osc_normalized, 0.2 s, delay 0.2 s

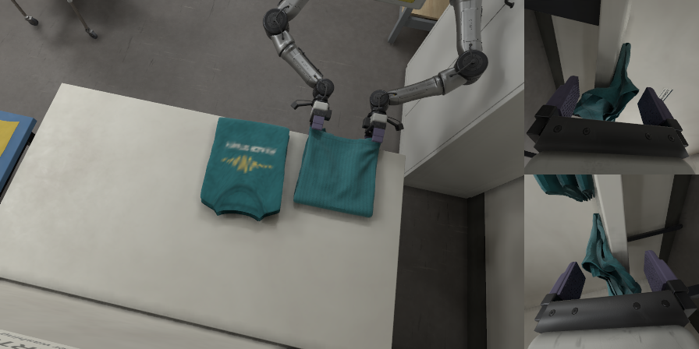R 709 -169 6, 99 3 -16, -16 0 -99, 94. L 702 58 6, 99 3 -16, 16 0 99, 94. Base. Camera 1337 -266 1138, -33 -5 -94, -24 97 3

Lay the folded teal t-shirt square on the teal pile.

[0.000, 0.000, 0.000, 0.000, 0.000, 0.000, -1.00, 0.000, 0.000, 0.000, 0.000, 0.000, 0.000, -0.99, 0.000, 0.000, 0.000]
